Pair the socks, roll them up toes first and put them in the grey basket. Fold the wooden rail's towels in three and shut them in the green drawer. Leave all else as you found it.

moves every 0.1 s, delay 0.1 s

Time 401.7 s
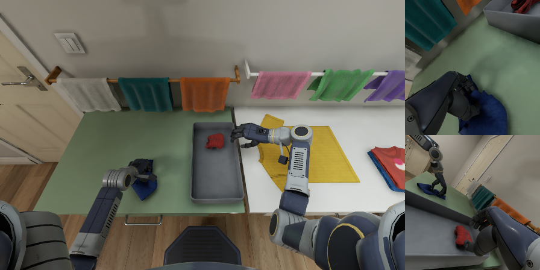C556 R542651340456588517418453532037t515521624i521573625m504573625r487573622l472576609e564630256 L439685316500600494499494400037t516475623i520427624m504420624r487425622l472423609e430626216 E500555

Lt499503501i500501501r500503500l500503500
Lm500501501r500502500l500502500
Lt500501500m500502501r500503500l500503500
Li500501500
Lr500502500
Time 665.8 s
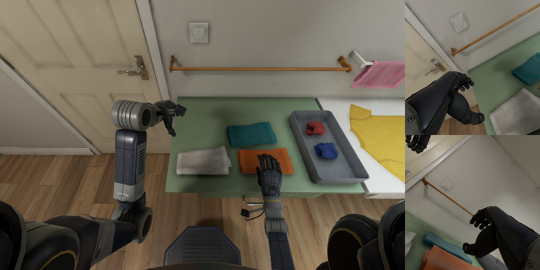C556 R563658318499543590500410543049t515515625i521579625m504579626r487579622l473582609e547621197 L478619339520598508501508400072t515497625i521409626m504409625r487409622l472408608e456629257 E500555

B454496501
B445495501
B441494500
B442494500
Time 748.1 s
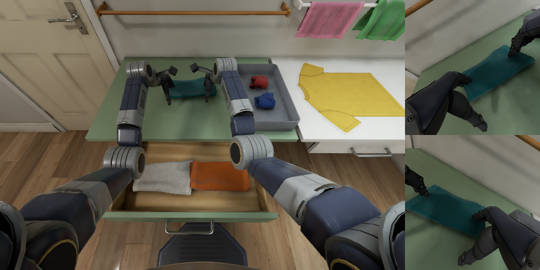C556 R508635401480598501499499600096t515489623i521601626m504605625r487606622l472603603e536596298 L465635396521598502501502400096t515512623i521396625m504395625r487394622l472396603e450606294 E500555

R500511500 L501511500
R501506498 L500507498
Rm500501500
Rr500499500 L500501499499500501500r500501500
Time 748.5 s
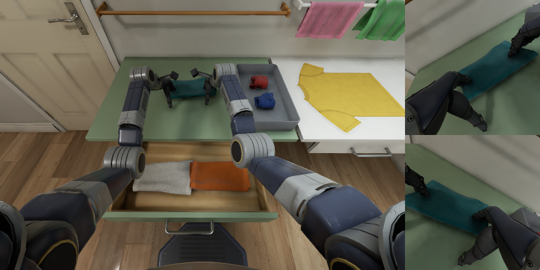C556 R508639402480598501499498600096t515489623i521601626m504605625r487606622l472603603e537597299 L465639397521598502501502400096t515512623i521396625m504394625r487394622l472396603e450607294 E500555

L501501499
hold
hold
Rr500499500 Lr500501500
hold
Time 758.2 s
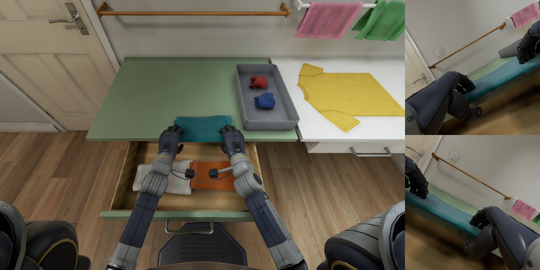C556 R524644340479573565499434575044t515518624i521576625m504579625r488579622l473579609e566628215 L481644339520573565501567425045t515482625i521424626m504421626r487423622l472422609e452628212 E500555

R499500497t500503500i500495500m500495500r500495500l500495500e499499496 Lt500496500i500506500m500505500r500505500l500505500
R499499497501500500500t500503500i500496500m500495500r500495500l500496500 L500499497501500500500t500496500m500505500r500504500l500503500
R500498497t500503500i500494500m499495500r500495500l500495500 L500499497t500495500i500506500m500506500r500505500l500505500
R501498497501500500500t500504500m500495500r500494500 L500498497501500500500t500496500m500506500r500505500l500503500
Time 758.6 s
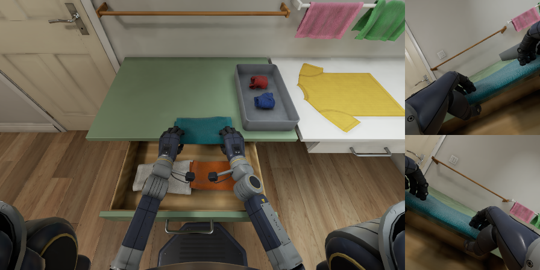C556 R524643339479571567499431572035t515522624i521571626m504573626r488573622l473572609e563627213 L482644339520570568501570428034t515477625i521429626m504426626r487428622l473428609e455627209 E500555

R500498498t500504500i500494500m500494500r500494500l500495500 L500498498t500495500i500506500m500506500r500505500l500505500
R500498498501500500500t500504500m500494500r500494500 L500498498501500500500i500504499m500506499r500504500l500503500
Rt500504500i500495500m500494500r500494499l500496500 Lt500493498i500507498m500503498r500507500l500506500
R500499498t500504500m500494499r500495499 L500499498t501484495i500511497m500506498r500507500l500506500
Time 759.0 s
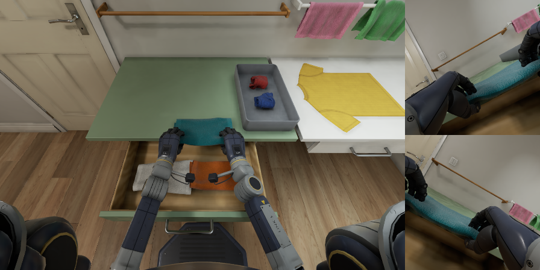C556 R524643338479570568499430571025t515527624i521566626m504568626r488567622l472567609e563627212 L482643338520569569501571429024t515472624i521435625m504431625r487434622l472433609e455626208 E500555

R500499498t500504500i500496499m500494499r500495499l500497500 L500498498t502477492i499514496m500507498
R500499499501500500500t500503499i500496499m500498499r500493500l500495500 L499499498501500500500
R501499499t500511497i500492498m500496499r500492500l500494500 L499500499t501488496
Rt501518494i500489497m500494498l500495500 Lt501489496i500510497m500504499r500502500l500501500
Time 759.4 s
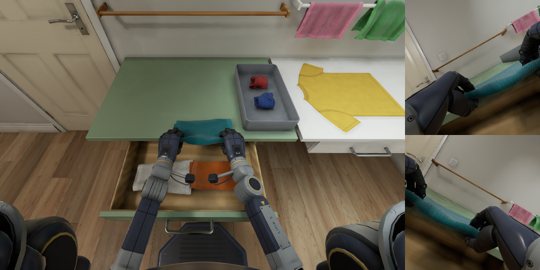C556 R524642338479569569499429571018t516530624i521562625m504564625r488563622l472563609e562627211 L482642338520568570501571430008t516460621i521439624m504436624r487439622l473438609e456626208 E500555

Rt501518494i500489496 Lt501488496r500503500
Rt501513496i499491497r500496499l500498500 Lt501489496m500505499l500502500
Rt501509497i499492498 Lt501491497i499510497m500504499r500503499l500502500
Rt501507498i499493498 Lt500493498i499509498
Rt501511496i500490497m500496499r500496499l500499500 Lt501489496i499511497m500505499r500503499l500501500
Rt502516494i500488496m500495498 Lt501486495i500512496m500505498l500501500
Rt502517494r501496498l500499500 Li500512496m500506498r501504500
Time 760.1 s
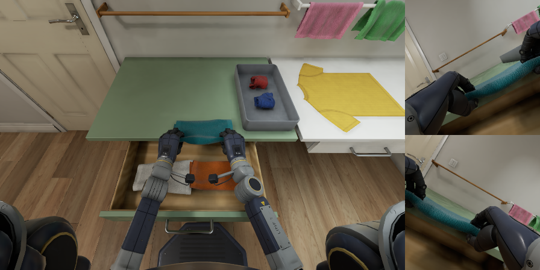C556 R524642338479569569499429570007t516537623i522559625m504560624r488559622l472557609e562627211 L482642338520568570501572430007t516460622i521440625m504437625r487441623l473441609e456626208 E500555

Ri499488496 Lt501485494i500513496l500501500
Rm500495499l500499500 Li499513496l500501500
Rt502517494i499487496r500498499 Lm500506498l500501500
Rl500499500 Ll500501500
R501501500t502518493i499486495m500494498l501498500 L500500499499500500500t501484494i499513495r500504499l500501500
R501498500498501500500 L500498499498500500500
R501495499 L500495498498500500500m501506498
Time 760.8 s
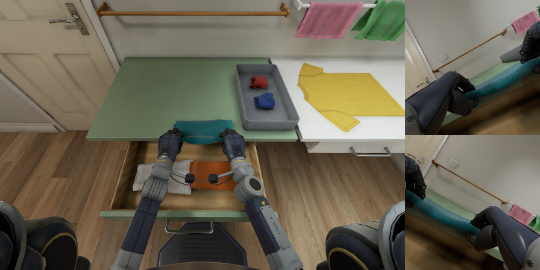C556 R524641338479569569499429571007t516537623i522559625m504559625r488559621l472556609e562627211 L482641338520569570501571430006t516460622i521440626m504438625r487442623l473442609e455626208 E500555

R501492498498500501500l500499500 L500492498497500500500i499514495l500501500
R501489497497500501500i499486495m501495498 L499489497497500500500
R500487497496500500500 L500487496497500500500m500505498
R500487496496500500500 L501487495496500500500
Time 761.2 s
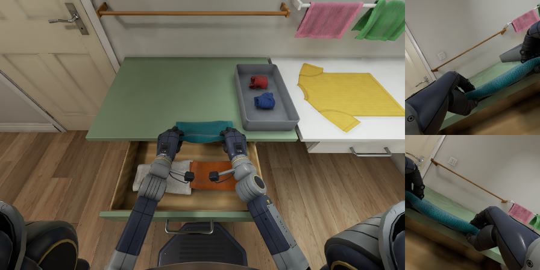C556 R524638337478572566500432574006t516538623i522558625m504558624r488557621l473554609e567627212 L482638336520572567501568427005t516460622i521440626m504439625r487444622l473443609e452626208 E500555

R501486496497500500500m500495498 L501486495496500500500t501484493m500505498
R501486495496500500500 L501485495496500500500
R501486494496500500500t501518493 L502486494496500500500
R502487494496500500500 L502487494496500500500
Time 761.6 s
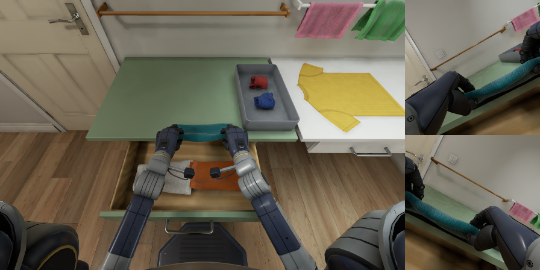C556 R524632335478576561499437578005t516538623i522558625m504558624r488557621l472554609e570627215 L482632334520576562501563422005t516460622i520440626m504440625r487445622l473444609e449627209 E500555

R503489494496500500500i498486495 L503488494496500500500r500501500
R504490493496500500500 L504490494497500500500
R505492492497500500500t502519493 L505493493497500500500
R506495491498500500500m500495498 L506495491497500500500i500514495
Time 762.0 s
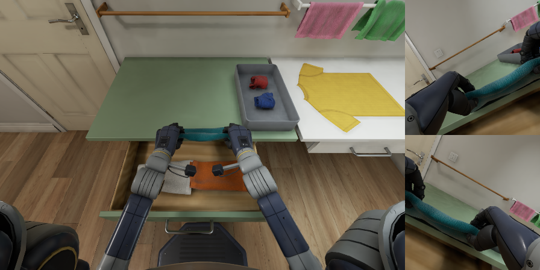C556 R526627332478580556500442582005t515537623i521558626m504558624r488557621l472554609e572627215 L484628331520580557501558419005t516460622i520440625m504440625r487445622l473444609e448627211 E500555

R508496490498500500500l500499500 L508495490498500500500
R510496490498500500500i500485495m501494498 L510496490498500500500t501483493
R512497491498500500500 L511497491498500500500l500501500
R512498493498500500500t502520492 L512498493498500500500i499514495r500501499
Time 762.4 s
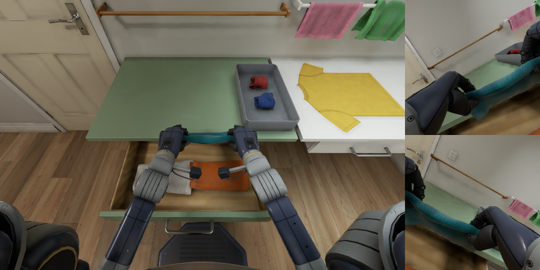C556 R530626328478581554499444583005t516537624i522558626m504557624r488557621l472554609e574626213 L488626328520581555501556417005t516460623i521441625m504440625r487445622l473444609e448627211 E500555

R511499496m500494498l500499500 L511499496m500505498
R510501498499500500500 L510501498499500500500t501483493
R510503499 L510504499
R510506500 L510506500
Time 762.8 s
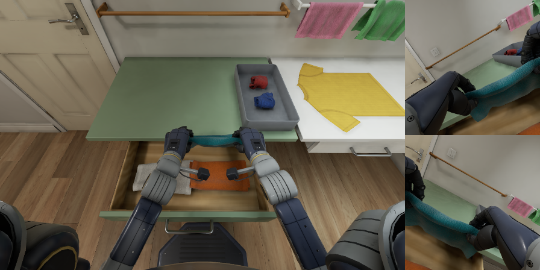C556 R535626327478582553499446584005t516537624i522557626m504557625r488557621l472553609e576624210 L493626326520582553501554416005t516461623i521441626m504440624r487445622l473444609e448628213 E500555

R509508502 L509507501
R507508502 L508507502
R506506502i498485495 L506506502r500501500
R504504501 L503505502
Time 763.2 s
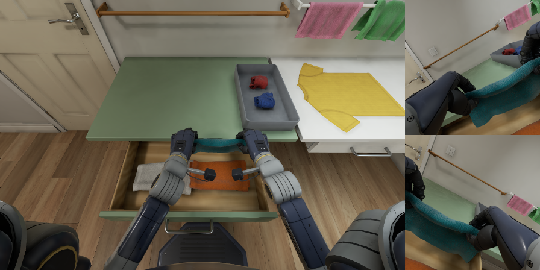C556 R539630328478582553500446584005t516537624i522557626m504557625r488557621l472553609e577623208 L497630327520583553501554416005t516461623i521441626m504440624r487445622l473444609e448629215 E500555

R502502500t502522492
Ri498485494m500494498l500499500 L500500499
hold
Rt502523491i498484494m500493498
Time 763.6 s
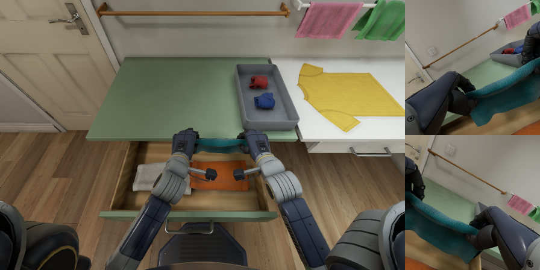C556 R539631328478582553500446584005t516537624i522557626m504557625r488557621l472552609e578623208 L497631328520582553501554416005t516461623i522441626m504440624r487446622l473444609e448629215 E500555

Rl500499500
Rm501493497
R499499499m501493497
hold
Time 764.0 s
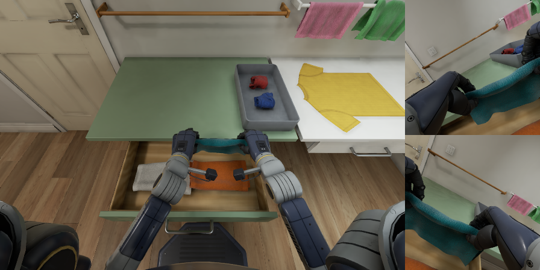C556 R539631328478582553500446584005t516536624i521557627m504556625r488557621l472551609e578623208 L497631328520582553501554416005t516461623i522441626m504440624r487446622l473444609e448629215 E500555

hold
hold
hold
hold
